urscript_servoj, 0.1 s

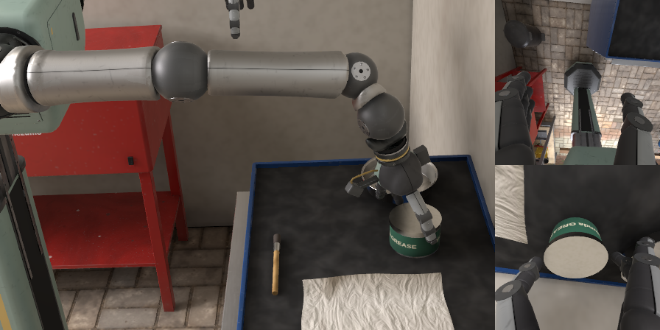R joints 99 15 -130 30 -57 37 8, 797 -288 62, 26 12 -96, -37 93 1, 102, tips 0 -62 145, 23 89 140, 0 58 147, -23 89 140. L joints 147 21 -120 104 -73 49 -104, 473 109 297, 0 0 -100, 0 -100 0, 126, tips 0 76 145, 23 -74 147, 0 -74 147, -23 -74 147. Torso joints 786. Camera 638 -1482 953, -9 84 -54, 100 6 -8
servoj([1.7314, 0.2567, -2.2673, 0.5290, -0.9862, 0.6470, 0.1363]) # right
rq_move(48) # right
set_thumb([0.000, -0.062, 0.145]) # right
set_index([0.023, 0.089, 0.140]) # right
set_middle([0.000, 0.058, 0.147]) # right
set_ring([-0.023, 0.089, 0.140]) # right
servoj([2.5678, 0.3673, -2.0887, 1.8116, -1.2699, 0.8605, -1.8117]) # left
rq_move(0) # left
set_thumb([0.000, 0.076, 0.145]) # left
set_index([0.023, -0.074, 0.147]) # left
set_middle([0.000, -0.074, 0.147]) # left
set_ring([-0.023, -0.074, 0.147]) # left
set_torso([0.786])

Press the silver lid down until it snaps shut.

servoj([1.7312, 0.2567, -2.2678, 0.5284, -0.9860, 0.6479, 0.1361]) # right
rq_move(47) # right
set_index([0.023, 0.099, 0.132]) # right
set_middle([0.000, 0.059, 0.147]) # right
set_ring([-0.023, 0.099, 0.132]) # right
